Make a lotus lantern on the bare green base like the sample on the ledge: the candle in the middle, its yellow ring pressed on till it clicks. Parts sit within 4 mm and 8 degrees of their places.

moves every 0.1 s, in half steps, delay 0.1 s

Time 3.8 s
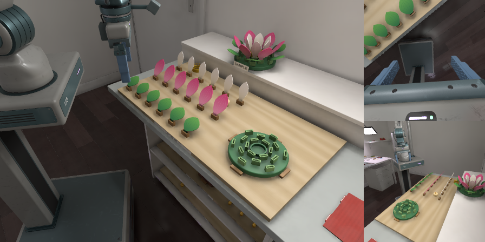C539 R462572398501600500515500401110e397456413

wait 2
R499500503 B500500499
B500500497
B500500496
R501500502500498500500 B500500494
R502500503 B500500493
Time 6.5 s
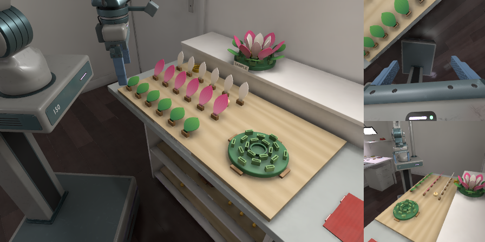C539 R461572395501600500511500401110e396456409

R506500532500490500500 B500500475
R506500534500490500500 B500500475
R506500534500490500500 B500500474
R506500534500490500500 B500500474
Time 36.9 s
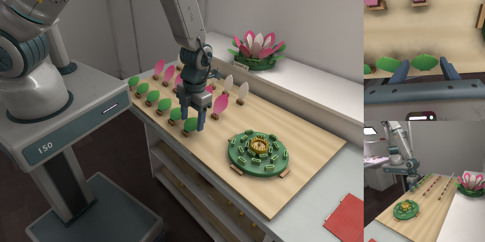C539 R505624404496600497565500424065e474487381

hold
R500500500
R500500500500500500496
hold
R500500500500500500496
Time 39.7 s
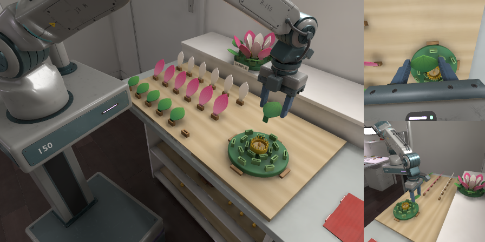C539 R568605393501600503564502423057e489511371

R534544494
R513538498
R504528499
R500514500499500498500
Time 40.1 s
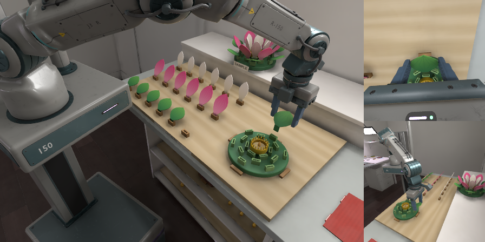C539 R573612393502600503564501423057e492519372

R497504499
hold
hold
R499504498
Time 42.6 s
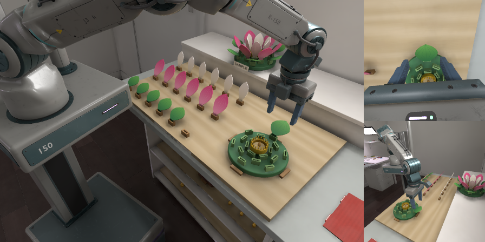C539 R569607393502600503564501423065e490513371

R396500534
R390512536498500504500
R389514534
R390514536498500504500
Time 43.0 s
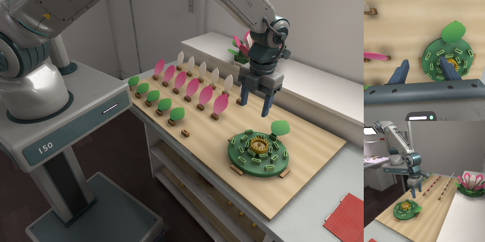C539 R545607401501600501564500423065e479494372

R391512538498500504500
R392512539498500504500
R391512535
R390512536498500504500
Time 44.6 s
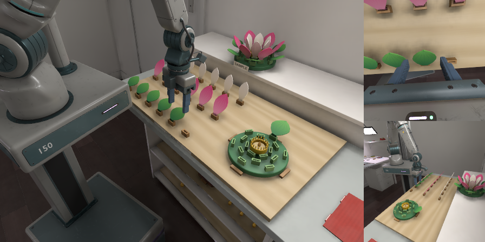C539 R494617418496600497564500423065e468480391

R499532498
R499524498
R499516498
R500508500
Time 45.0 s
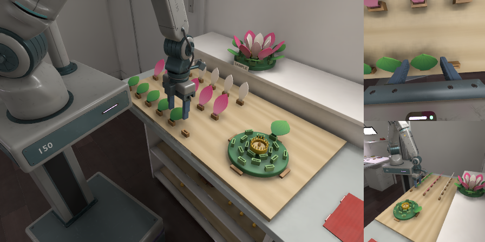C539 R493624418496600497564500423065e472485394

R500504500
hold
R500500500500500500496
hold
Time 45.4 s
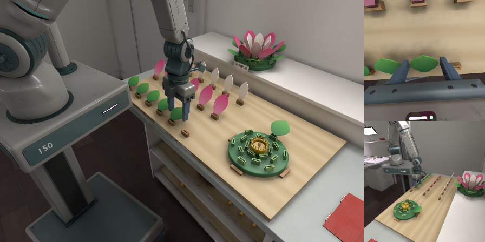C539 R493625418496600497564500423063e472485394

R500500500500498500496
hold
R499500498500500500496
hold
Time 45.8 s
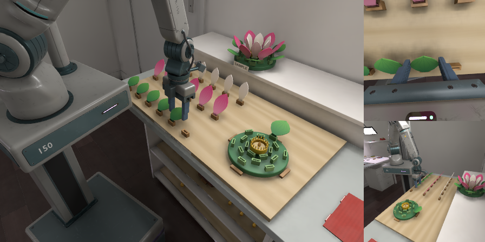C539 R493625418496600497564500424057e472485394

R500500500500500500496
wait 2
R500482500e494490483
R500460500500502500500
R508438497500508500500
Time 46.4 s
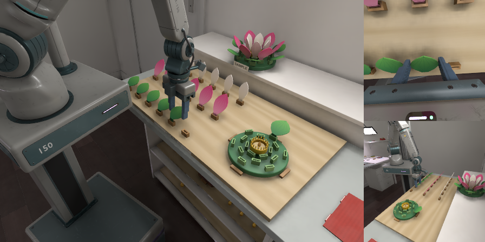C539 R493621418496600497564500423057e470483391

R515428493500514500500
R539432479502522499500
R564444463502528499500
R584466450502532499500
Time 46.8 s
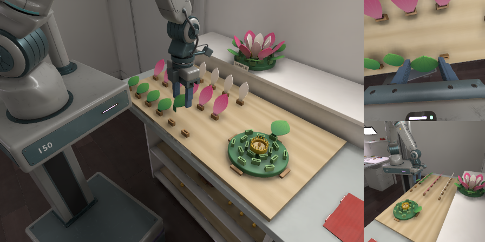C539 R501607414497600498553500415057e464476383

R594484443502532499500
R598496438502532499500
R600498437501534497500
R600498437501534497500
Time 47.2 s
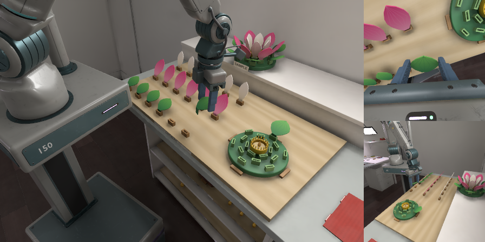C539 R518605403497600500534501406057e467480377

R599496440501532497500
R600496437501534497500
R600496437499534496500
R599496440499534496500
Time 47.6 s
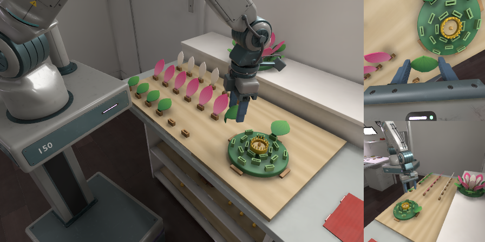C539 R542604389499600502507502400057e476490371

R599496440499532496500
R601496439499532496500
R598498438498532497500
R596506442498532497500
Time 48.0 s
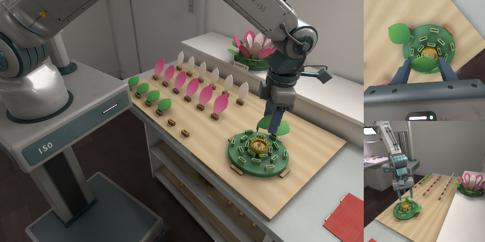C539 R562603376501600501484502401057e484503369

R589516447499530496500
R565534460501524497500
R540546477499518498500
R516544492
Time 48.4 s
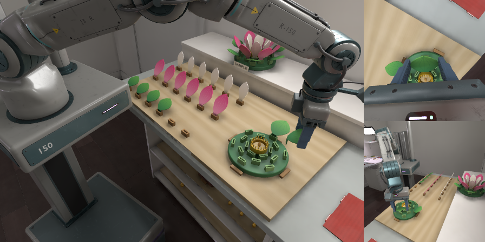C539 R576610367502600501467502406057e492521368

R506530498
R499514498
hold
hold
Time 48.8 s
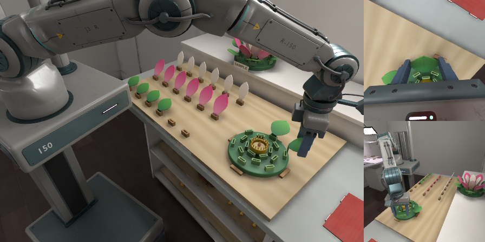C539 R577614367502600501466501406057e493524368

hold
R500502500501500502500
R499508503502498503500
R499516503
R499520503
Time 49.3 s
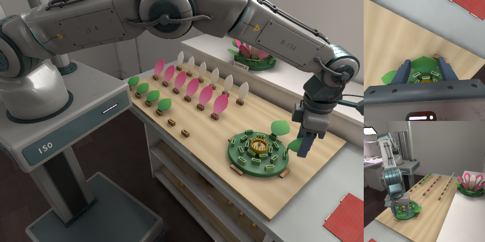C539 R577614367501600501466502406057e493525368

R498522501
R498524501
R498518501
hold
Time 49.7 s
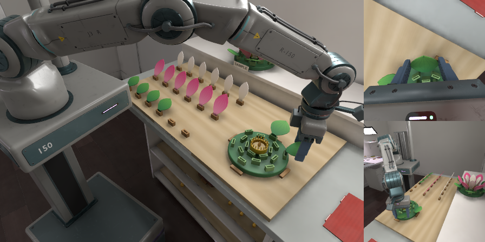C539 R576619368501600501466502406057e494528369

hold
R500500500500500500510
R500500500500500500508
hold
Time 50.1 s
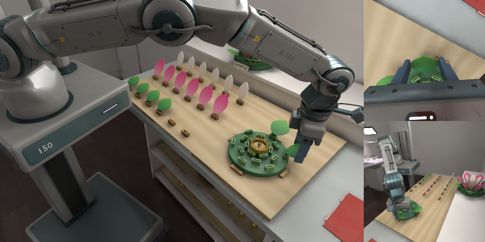C539 R577620368501600502466502406066e494529369

hold
R499496498
R499482498
R497464499
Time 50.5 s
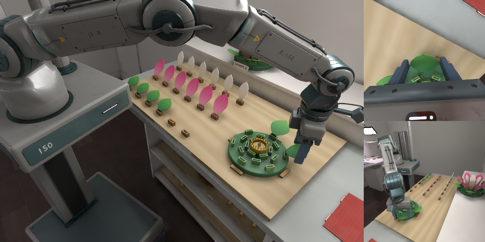C539 R576619368501600502466502406065e494528368

R494448502500498500500
R487440506501494502500
R468446521501486502500e477434494
R443458537501480502500e468416495
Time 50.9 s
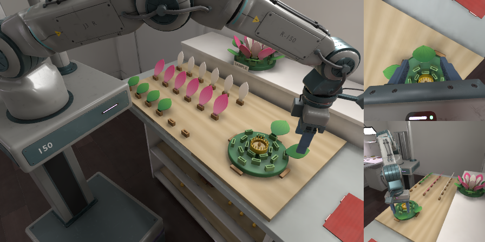C539 R573608369500600502471502404065e491517368

R422480553499474503500
R412496559499472503500
R407508563499472503500
R407508563501472502500
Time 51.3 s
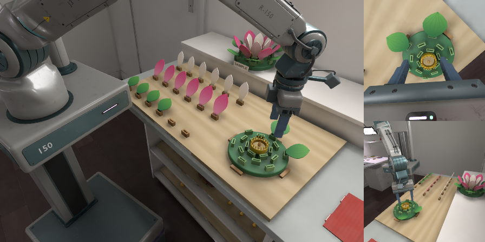C539 R556606381499600501490501401065e483500370

R406508564501470502500
R408508564501470502500
R408508564499472503500
R407508563499472503500
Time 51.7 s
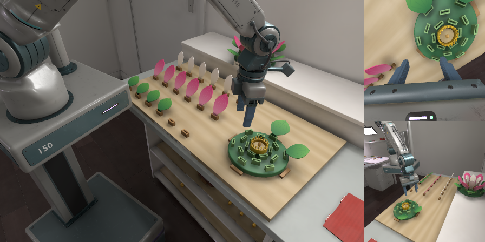C539 R537608395498600501511501401065e476490374

R407508563499470503500
R407508563499470503500
R407508563499472503500
R407510563499472503500
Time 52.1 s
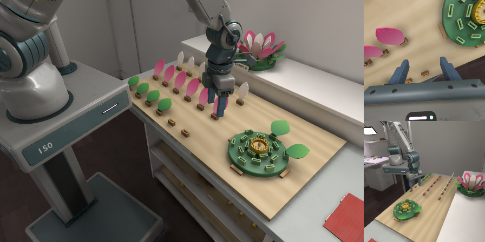C539 R520609406497600500529501404065e472484379

R408510564499472503500e480480532
R408508564501472502500
R408508564500470500500
R409508562498470501500
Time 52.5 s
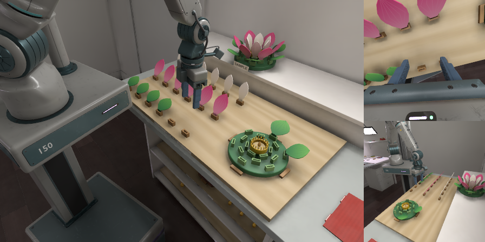C539 R501611419497600499547501412065e467480386

R412510559498472501500
R422514553499476503500
R445520536501486502500
R468524521501494502500
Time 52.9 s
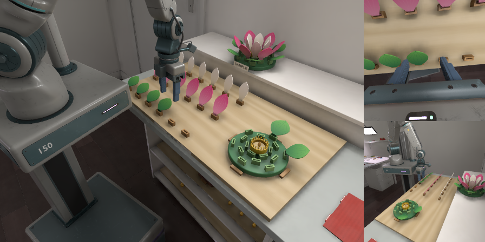C539 R484614431496600497563500423065e463477398

R487518509
hold
hold
hold
R501510497
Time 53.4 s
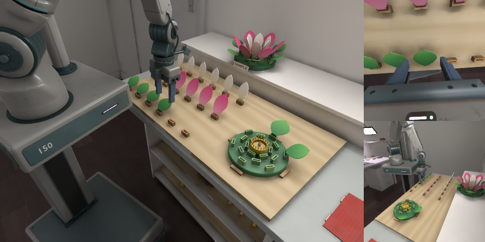C539 R481617433496600498564501423065e464479402

R499522496
R498532497
R499532498
R499526498
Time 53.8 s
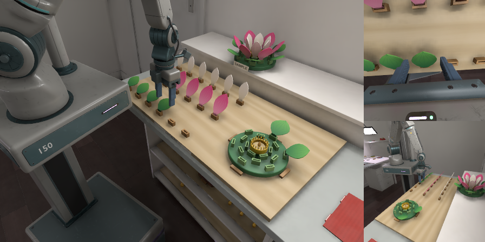C539 R481622432496600498564501423065e467482405

R500516500
R500508500
hold
hold
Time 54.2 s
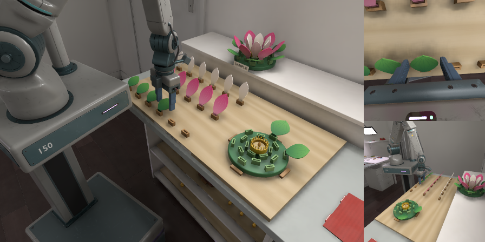C539 R481625432496600498564501423065e468484406

R500500500500500500496
hold
R500500500500500500496
hold
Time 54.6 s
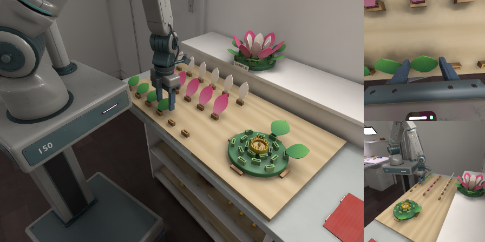C539 R481625432496600498564501423061e468484406

R499500498500500500496
hold
R499500498500500500496
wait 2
R500482500
R500462500500498500500
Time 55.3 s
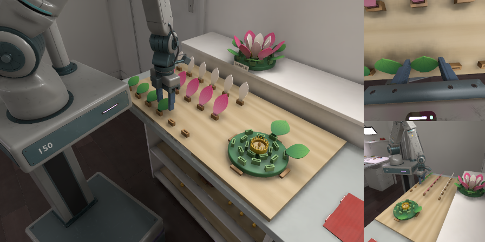C539 R481625432496600498564501423057e467483406

R503444501502492499500
R509432499500486500500
R523420492500476500500
R540418484502468499500
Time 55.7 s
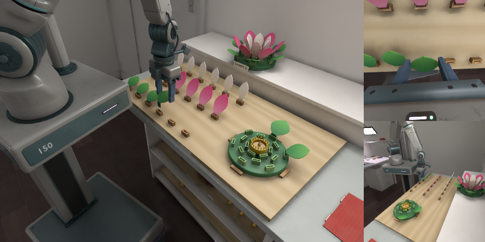C539 R483612432497600498569501428057e461475396

R564440473502464499500
R583470463502464499500
R596494457502464499500
R601502453502462499500
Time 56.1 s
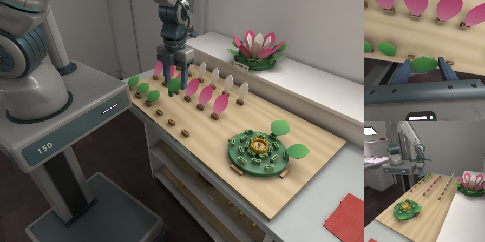C539 R497602426498600498585501448057e462475384

R600502452502462499500
R601502453502462499500
R601504453503462498500
R598504453503462498500
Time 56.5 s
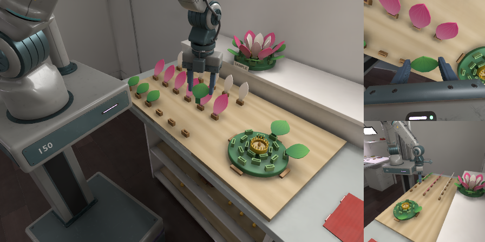C539 R517602416499600499596501473057e471484373

R598504453502462499500
R599504455502462499500e540560455
R594514458502464499500
R584528460502466499500
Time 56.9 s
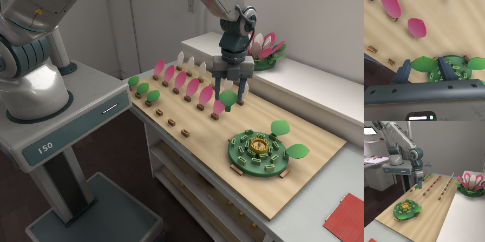C539 R538603407500600501600500500057e479496364

R556540473502474499500
R530546488502482499500
R509540496
R502528499
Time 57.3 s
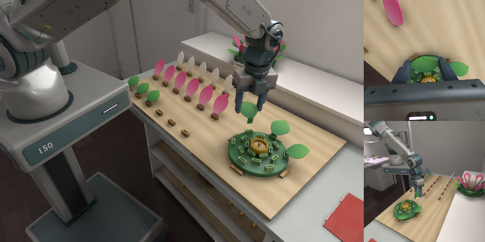C539 R548611402499600503599500517057e484506362

R500514500
hold
hold
R498498501
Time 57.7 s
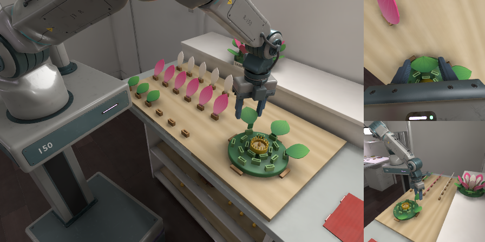C539 R548614402500600502599500516057e485507362

R498500501500498500500
R498502501497496499500
R497506502494496499500
R497512502494498499500
R500520500
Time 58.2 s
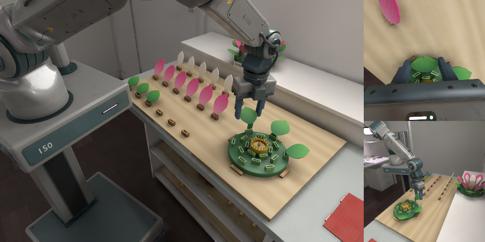C539 R548614402500600500598500519057e485507364

R501526497
R501524497
R500516500
hold
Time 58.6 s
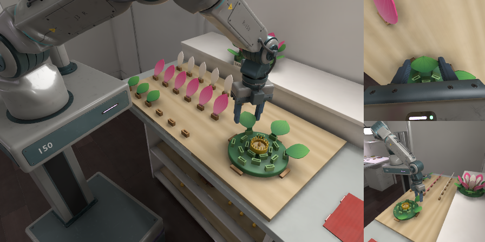C539 R548619402500600499598500519057e487510364

hold
hold
R499498498500500500510
R499498498500500500508
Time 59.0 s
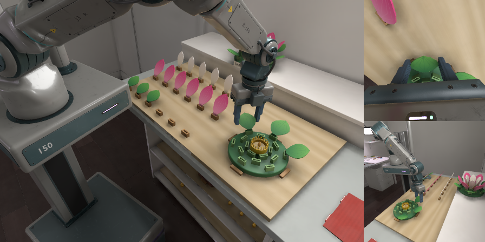C539 R548620402500600499598500519057e487510365

hold
hold
R500490500
R500474500
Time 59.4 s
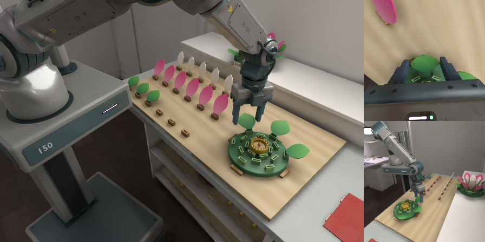C539 R548619402500600499598500519065e487510364

R498456501500502500500
R496444501500504500500
R482444509500512500500
R456452521497522499500
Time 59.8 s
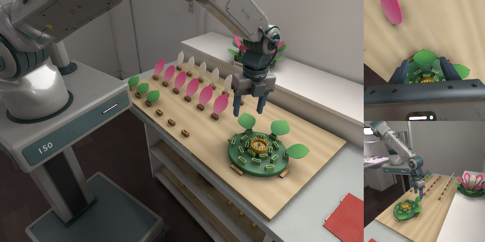C539 R547610402501600499599500517065e484505364

R430470539497530499500
R413490550498534501500e469448530
R406506554500536500500e472456535
R405512555500536500500
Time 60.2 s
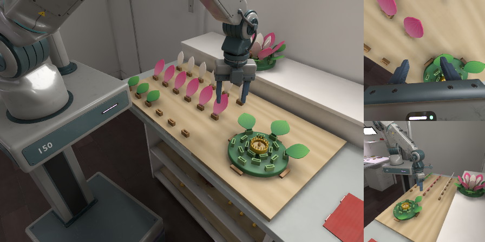C539 R530606412500600498600499492065e477491371

R403510556498536501500
R403510556498538501500
R403510556498538501500
R403510556500536500500
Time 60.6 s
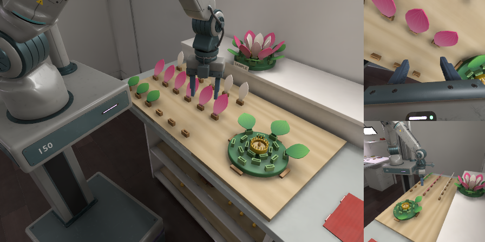C539 R510608423499600497594500466065e471483383

R403512556500536500500
R405512555498536501500
R403512556498536501500
R404510558498538501500
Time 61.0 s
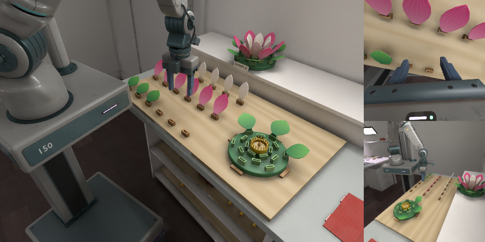C539 R493610433498600496584499446065e467479393

R405512555501536502500
R412512552501534502500
R428518540500526500500
R454524525498514501500
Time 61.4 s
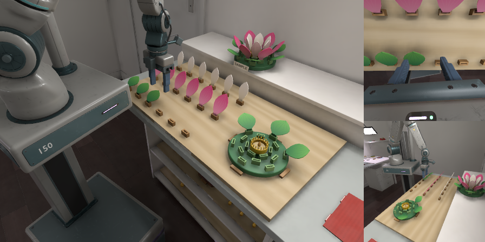C539 R474613444497600497568500426065e460477407

R479522511
R494512502501502502500
hold
hold
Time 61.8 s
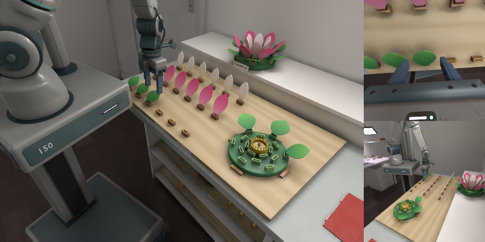C539 R469617447496600497564500423065e459478414

hold
R498512501
R498524501
R498532501502500499500
